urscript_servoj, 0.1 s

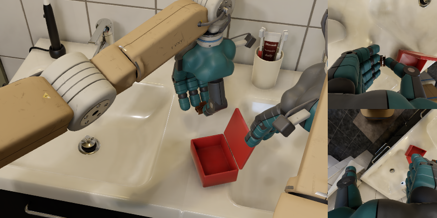R joints 89 -8 38 -164 118 124, 632 79 1122, 0 0 -100, 0 100 0, 156, tips 0 -96 181, 43 93 184, 14 93 184, -14 93 184, -43 93 184. L joints 63 32 32 -155 99 -109, 691 422 935, 0 -4 -100, -16 -99 4, 12, tips 0 20 179, 43 -18 183, 14 -18 183, -14 -18 183, -43 -18 183. Torso joints 532. Camera 216 -142 1666, 37 59 -72, 84 -54 -1
servoj([1.5485, -0.1360, 0.6652, -2.8550, 2.0509, 2.1669]) # right
rq_move(0) # right
set_thumb([0.000, -0.096, 0.181]) # right
set_index([0.043, 0.093, 0.184]) # right
set_middle([0.014, 0.093, 0.184]) # right
set_ring([-0.014, 0.093, 0.184]) # right
set_little([-0.043, 0.093, 0.184]) # right
servoj([1.1079, 0.5503, 0.5581, -2.6974, 1.7231, -1.9024]) # left
rq_move(235) # left
set_thumb([0.000, 0.020, 0.179]) # left
set_index([0.043, -0.018, 0.183]) # left
set_middle([0.014, -0.018, 0.183]) # left
set_ring([-0.014, -0.018, 0.183]) # left
set_little([-0.043, -0.018, 0.183]) # left
set_torso([0.532])

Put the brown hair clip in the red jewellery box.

servoj([1.5386, -0.1396, 0.6630, -2.8591, 2.0438, 2.1647]) # right
servoj([1.1070, 0.5455, 0.5394, -2.7008, 1.7088, -1.9075]) # left
rq_move(255) # left
set_thumb([0.000, 0.007, 0.173]) # left
set_index([0.043, -0.012, 0.181]) # left
set_middle([0.014, -0.010, 0.180]) # left
set_ring([-0.014, -0.010, 0.180]) # left
set_little([-0.043, -0.012, 0.181]) # left
set_torso([0.553])
